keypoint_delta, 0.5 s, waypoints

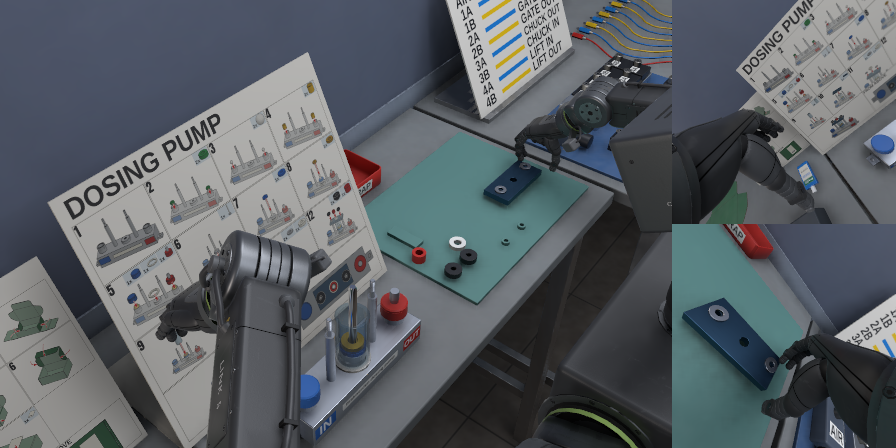R 376 891 1195, 9 99 11, -76 0 65, 52, tips 13 7 105, 20 71 105, 5 72 106, -9 34 55, -18 33 50. L -138 632 525, 0 100 0, 76 0 -65, 81, tips 13 10 103, 18 -89 104, 3 -90 105, -11 -90 102, -24 -88 86. Base. Camera 934, -1 66 75, 100 2 0

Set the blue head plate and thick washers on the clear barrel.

R503503493503501498495501503t500500500i500500500m500500500r500500500l500500499 L500500499500500501500500501 B500500500
